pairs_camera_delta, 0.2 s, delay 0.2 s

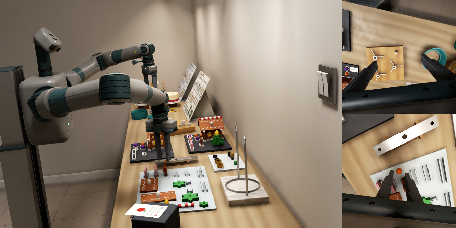R -29 187 1710, 9 97 23, 89 3 -46, 31. L -116 -122 2359, 8 97 23, -40 -18 90, 128. Base. Camera 643, -8 -97 -23

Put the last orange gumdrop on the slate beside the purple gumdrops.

R: position x=+3 y=+36 z=+8 | L: position x=+0 y=+0 z=+0 | base forward=+0 left=+0 turn_left=+0.0
